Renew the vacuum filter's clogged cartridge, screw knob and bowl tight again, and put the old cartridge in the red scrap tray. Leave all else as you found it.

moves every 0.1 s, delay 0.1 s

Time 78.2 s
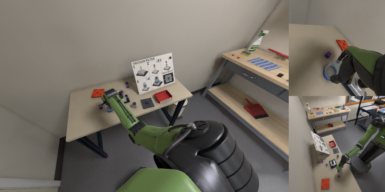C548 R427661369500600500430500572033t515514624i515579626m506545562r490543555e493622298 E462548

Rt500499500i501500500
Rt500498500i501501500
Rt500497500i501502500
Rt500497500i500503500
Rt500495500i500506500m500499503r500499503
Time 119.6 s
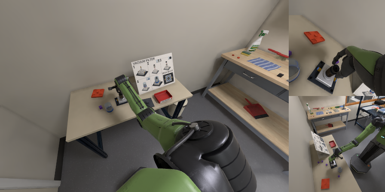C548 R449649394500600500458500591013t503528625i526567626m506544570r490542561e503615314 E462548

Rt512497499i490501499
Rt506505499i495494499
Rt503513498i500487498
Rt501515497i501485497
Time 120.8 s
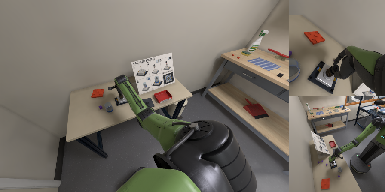C548 R449649394500600500458500591007t504531624i526562625m506544570r490542561e503615314 E462548

Rt503517498i498485496
Rt496501500i503499500
Rt495498500i504502500
Ri503503500
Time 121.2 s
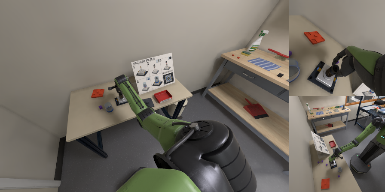C548 R449649394500600500458500591004t498533625i530560626m506544570r490542561e503615314 E462548

Rt502495500i498506500
Rt509492500i491508500
Rt515492499i487507499
Rt514495499i488503499
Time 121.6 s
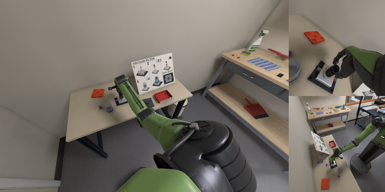C548 R449649394500600500458500591015t506526625i523568625m506544570r490542561e503615314 E462548

Rt508502499i493497499
Rt504510498i498490498
Rt502515497i501486497
Rt499514497i502486497
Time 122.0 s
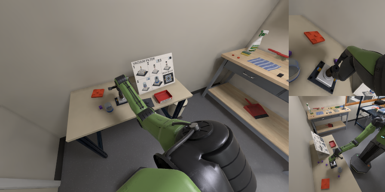C548 R449649394500600500458500591012t514528624i516565624m506544570r490542561e503615314 E462548

Rt498514497
Rt498514497i503487497
Rt497515496i503486496
Rt498516497i504486496
Rt498517497i503485496
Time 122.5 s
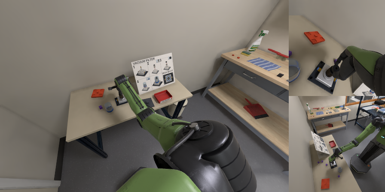C548 R449649394500600500458500591011t510529624i519564625m506544570r490542561e503615314 E462548

Rt499517497i503485496
Rt500518497i501485496
Ri499485496
Rt496503500i502498500
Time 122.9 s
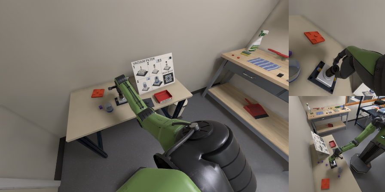C548 R449649394500600500458500591005t502532624i527560625m506544570r490542561e503615314 E462548

Rt495500500i504501500
Ri504502500
Rt500496500i501504500
Rt506493500i494507500
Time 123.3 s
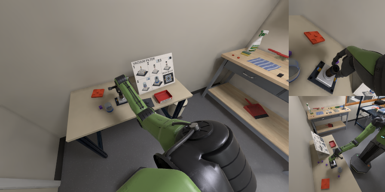C548 R449649394500600500458500591005t497533624i532561626m506544570r490542561e503615314 E462548

Rt513491500i488508500
Rt515493500i486506500
Rt510499499i490500499
Rt505507498i496492498
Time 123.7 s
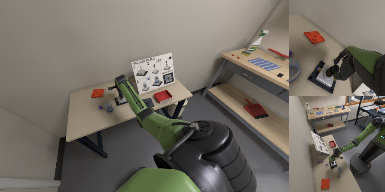C548 R449649394500600500458500591018t512524624i518570626m506544570r490542561e503615314 E462548

Rt502514497i500486497
Rt502515497i501486497
Rt498514497i502487497
Ri503487497
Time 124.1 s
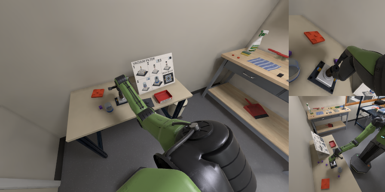C548 R449649394500600500458500591012t514528624i515565625m506544570r490542561e503615314 E462548

Rt497514497i504486496
Rt497515497i504486496
Rt497516497i504485496
Rt499517497i504485496
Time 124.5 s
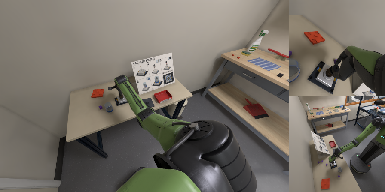C548 R449649394500600500458500591010t509529624i520564625m506544570r490542561e503615314 E462548

Rt500517497i502484496
Rt502517498
Rt503517498i498485496
Rt496501500i504499500
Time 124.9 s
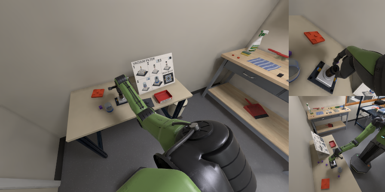C548 R449649394500600500458500591004t502533624i527560626m506544570r490542561e503615314 E462548

Rt495499499i505501499
Rt497497500i502503500
Rt503493500i497507500
Rt510491500i490508500
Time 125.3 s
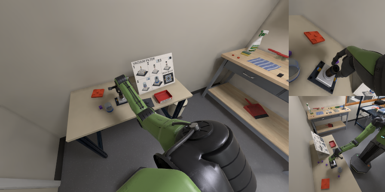C548 R449649394500600500458500591006t497532624i531562625m506544570r490542561e503615314 E462548

Rt515492500i486507500
Rt512496500i488503500
Rt507504499i494496499
Rt503512498i499488498
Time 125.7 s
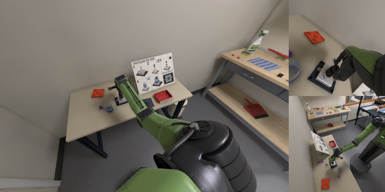C548 R449649394500600500458500591018t513524624i516569625m506544570r490542561e503615314 E462548

Rt502516497i501485497
Rt499514497i502486497
hold
Rt498514497i503486496
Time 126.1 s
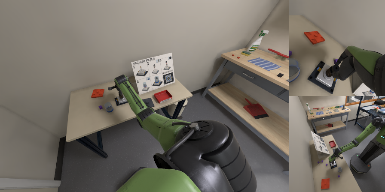C548 R449649394500600500458500591011t513528624i516565625m506544570r490542561e503615314 E462548

Rt497515497i504486496
Rt497516497i505486496
Rt498517497i504485496
Rt499517497i502484496
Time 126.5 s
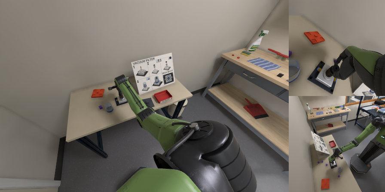C548 R449649394500600500458500591009t507530625i522564626m506544570r490542561e503615314 E462548

Rt501517497
Rt503517497i499485495
Rt496502500i503498499
Rt495500500i505501500
